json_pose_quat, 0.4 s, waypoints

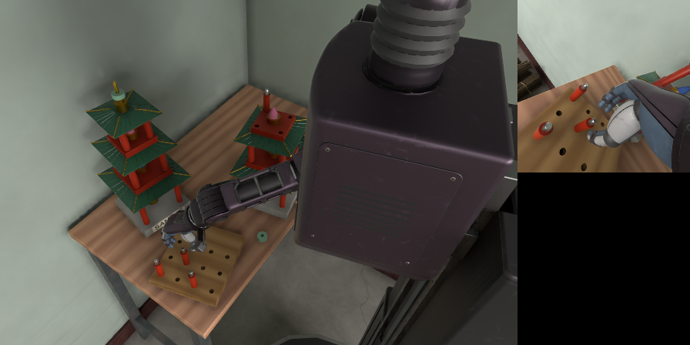R 416 -99 889, -1 0 -100, 100 5 -1, 39, tips 13 13 104, 20 65 105, 5 65 105, -9 34 55, -18 33 50. Base. Camera 69 319 1703, 23 -64 -74, -94 -33 0
{"arm": {"position": [0.416, -0.099, 0.889], "rotation": [0.003, -0.690, -0.724, 0.002], "gripper": 0.039, "thumb": [0.013, 0.013, 0.104], "index": [0.020, 0.065, 0.105], "middle": [0.005, 0.065, 0.105], "ring": [-0.009, 0.034, 0.055], "little": [-0.018, 0.033, 0.050]}, "base": [0.000, 0.000, 0.000]}

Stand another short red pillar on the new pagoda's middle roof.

{"arm": {"position": [0.415, -0.100, 0.867], "gripper": 0.015, "thumb": [0.013, 0.026, 0.105], "index": [0.020, 0.052, 0.106], "middle": [0.005, 0.052, 0.106], "little": [-0.018, 0.033, 0.049]}}
